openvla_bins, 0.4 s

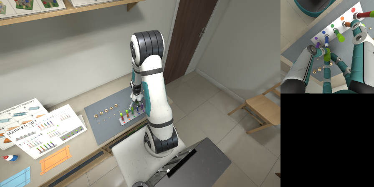R -30 85 953, 0 60 80, -55 -67 50, 12, tips 0 -14 146, 89 -29 145, 8 11 146, -8 11 146, -89 -29 145. Base. Camera 1000, 0 -60 -80

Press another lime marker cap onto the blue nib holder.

129 142 147 128 128 128 0 128 128 128 128 128 128 128 128 128 128 128 128 128 128 128 128 128 128
